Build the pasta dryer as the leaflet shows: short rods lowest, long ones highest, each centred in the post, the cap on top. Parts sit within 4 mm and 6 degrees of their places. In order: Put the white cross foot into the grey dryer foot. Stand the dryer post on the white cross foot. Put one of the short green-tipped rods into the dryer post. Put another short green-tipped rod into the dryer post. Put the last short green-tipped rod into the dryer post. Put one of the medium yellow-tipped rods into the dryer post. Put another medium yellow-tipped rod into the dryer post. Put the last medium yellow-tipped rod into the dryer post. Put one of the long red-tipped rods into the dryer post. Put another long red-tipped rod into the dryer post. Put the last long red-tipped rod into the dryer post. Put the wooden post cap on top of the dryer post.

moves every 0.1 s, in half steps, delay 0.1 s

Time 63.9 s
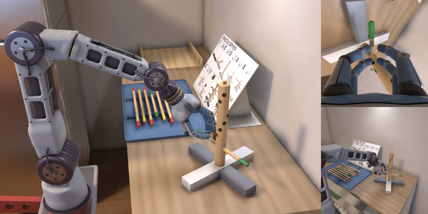C529 R528651478562578495568450553013t518485647i518514646m482513646r482487646e400574482

R456488591476436509500
R453496604472426507500
R451502608471420506500
R452506612473416505500
R454510614476416502500
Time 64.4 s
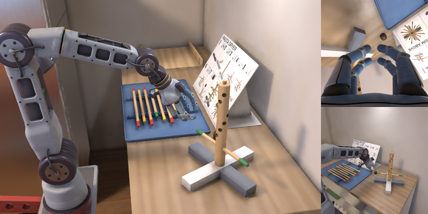C529 R516648503555583511527470592013t518485647i518514646m482515646r482486646e392575480

R454514614477416498500
R452516612480416498500
R452520612483414498500
R454522611486414499500
R454524608489412499500
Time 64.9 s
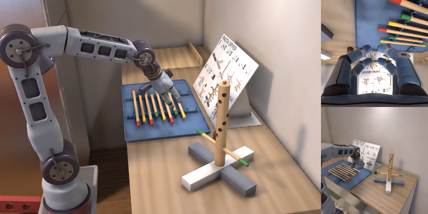C529 R503652533539587530453491588013t518485647i518514646m482515646r482486646e395575478

R458524603493412504500
R461524594498414507500
R465524586500416510500
R468524578500420510500
R474528569500432510500
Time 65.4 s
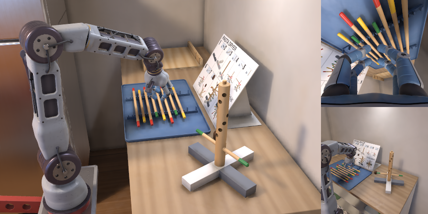C529 R491658560506590543404493528013t518485647i518514646m482515646r482486646e410575486

R479530559500448510500
R486530546501468507500
R493530532500486503500
R497522518501496502500
R499510508
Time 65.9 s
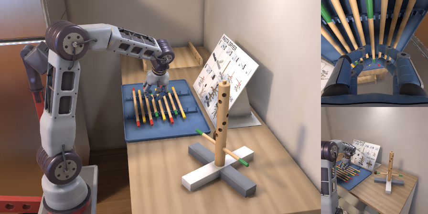C529 R485665574483590540402487487013t518485647i518514646m482515646r482486646e424578498

R500502503500500500500
R500500500
hold
R499504506
R497512518
